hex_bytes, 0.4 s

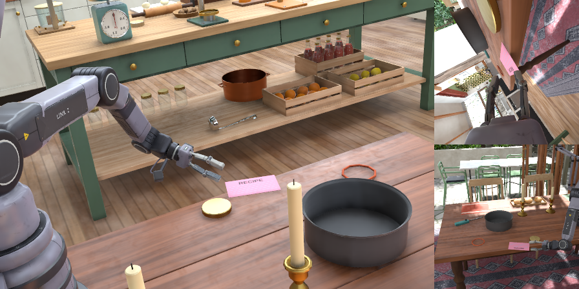R -68 596 1101, 86 38 -33, -30 91 27, 30. Camera 1394, -5 43 90, 99 11 0

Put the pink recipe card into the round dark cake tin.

81B8F17CFB457266ADA9C
